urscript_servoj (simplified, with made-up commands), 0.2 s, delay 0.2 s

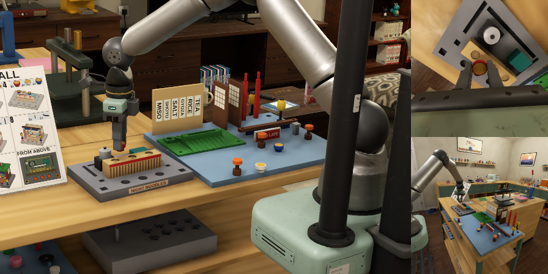R joints -18 41 25 90 -20 54 1, 510 329 107, 0 0 -100, 75 -66 0, 26. Torso joints 579. Base. Camera -898 950 701, 80 -49 -35, -51 -86 4
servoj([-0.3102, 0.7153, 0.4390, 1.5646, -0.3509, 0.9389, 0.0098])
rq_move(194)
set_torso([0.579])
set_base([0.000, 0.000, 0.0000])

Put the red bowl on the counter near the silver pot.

servoj([-0.3390, 0.7488, 0.4297, 1.5427, -0.3603, 0.9234, 0.0313])
rq_move(255)
set_base([0.000, 0.000, -0.0001])
